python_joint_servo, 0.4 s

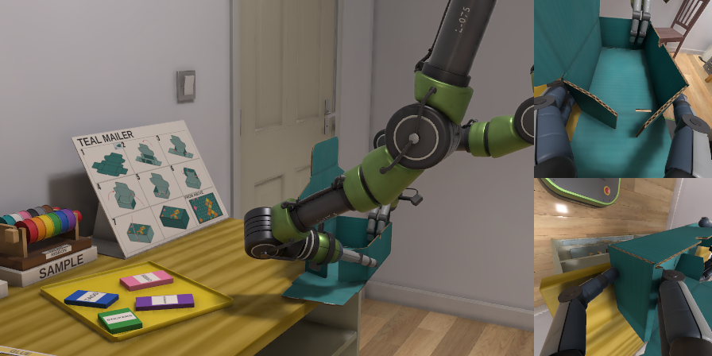R joints -1 -1 84 -3 -79 -102, 445 -138 29, -10 59 -80, -22 77 59, 7, tips 0 -13 143, 12 11 145, -12 11 145. L joints 10 9 52 51 -112 -28, 429 73 45, 20 -89 -42, -98 -21 -2, 126, tips 0 79 144, 12 -72 146, -12 -71 146. Torso joints 801. Base. Camera -249 1217 478, 59 -78 -20, -80 -60 1
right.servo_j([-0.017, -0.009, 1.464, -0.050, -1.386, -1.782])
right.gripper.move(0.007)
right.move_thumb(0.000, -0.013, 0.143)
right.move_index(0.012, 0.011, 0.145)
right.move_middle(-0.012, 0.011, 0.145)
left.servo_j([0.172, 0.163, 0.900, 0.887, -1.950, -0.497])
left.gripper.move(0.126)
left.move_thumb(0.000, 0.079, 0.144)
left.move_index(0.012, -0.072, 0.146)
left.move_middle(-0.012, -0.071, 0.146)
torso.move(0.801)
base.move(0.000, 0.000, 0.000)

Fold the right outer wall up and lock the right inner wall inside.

right.servo_j([-0.018, 0.009, 1.396, -0.042, -1.342, -1.780])
right.gripper.move(0.000)
right.move_thumb(0.000, 0.004, 0.136)
right.move_index(0.012, -0.002, 0.139)
right.move_middle(-0.012, -0.001, 0.140)
left.servo_j([0.170, 0.169, 0.889, 0.891, -1.946, -0.493])
left.gripper.move(0.118)
left.move_thumb(0.000, 0.074, 0.146)
left.move_index(0.012, -0.068, 0.147)
left.move_middle(-0.012, -0.068, 0.147)
